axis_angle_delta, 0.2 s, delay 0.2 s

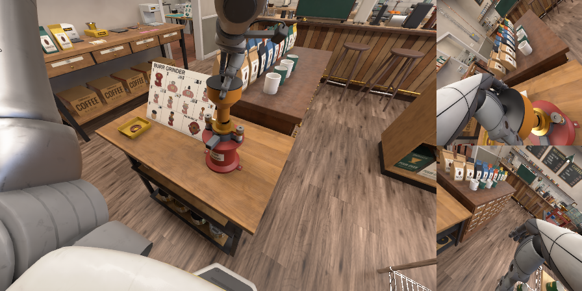R 406 -389 444, 0 0 -100, 100 0 0, 104, tips 9 -10 133, 25 112 135, 7 113 135, -11 113 131. L 545 196 339, -6 18 -98, -96 -27 0, 97, tips 9 6 134, 26 -108 136, 6 -107 136, -11 -105 132. Base. Head 25 45. Camera 128 33 546, 64 30 -71, 42 -91 0

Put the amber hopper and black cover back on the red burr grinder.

right position: 0.0 0.0 0.0
left position: 0.0 0.1 -0.8; rotation: -0.56 -0.83 -0.03 1.4; gripper: 8.2; thumb: 0.0 -4.8 -0.1; index: -0.4 2.2 0.3; middle: 0.1 1.9 -0.1; ring: 0.2 0.7 0.1
base: 0.0 0.0 0.0
